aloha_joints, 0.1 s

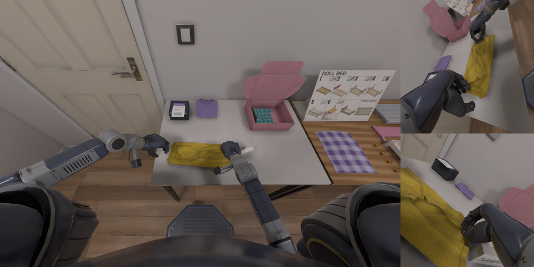R joints -24 -18 9 102 -8 -28 13, 439 -129 813, 34 6 -94, 93 15 34, 0, tips 17 43 123, 24 56 125, 6 51 123, -10 42 58, -22 42 52. L joints 77 69 -115 108 76 -40 -24, 395 189 882, 0 0 -100, -57 82 0, 29, tips 14 -25 125, 21 -69 125, 4 -69 125, -13 -70 122, -28 -72 109. Torso joints 637. Base. Head 0 56. Camera 103 1 1486, 56 0 -83, 0 -100 0
[1.343, 1.207, -1.999, 1.886, 1.331, -0.695, -0.418, 0.30, 0.014, -0.025, 0.125, 0.021, -0.069, 0.125, 0.004, -0.069, 0.125, -0.013, -0.070, 0.122, -0.028, -0.072, 0.109, -0.424, -0.319, 0.158, 1.787, -0.140, -0.485, 0.226, 0.00, 0.017, 0.043, 0.123, 0.024, 0.056, 0.125, 0.006, 0.051, 0.123, -0.010, 0.042, 0.058, -0.022, 0.042, 0.052, 0.637, 0.000, 0.000, 0.000, 0.000, 0.978]

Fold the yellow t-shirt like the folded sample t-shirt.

[1.343, 1.207, -1.999, 1.886, 1.331, -0.695, -0.418, 0.30, 0.015, -0.025, 0.125, 0.021, -0.068, 0.125, 0.004, -0.069, 0.125, -0.013, -0.069, 0.122, -0.028, -0.071, 0.109, -0.418, -0.336, 0.149, 1.801, -0.149, -0.483, 0.234, 0.12, 0.015, 0.031, 0.124, 0.024, 0.062, 0.125, 0.006, 0.062, 0.125, -0.010, 0.040, 0.063, -0.022, 0.040, 0.056, 0.637, 0.000, 0.000, 0.000, 0.000, 0.978]
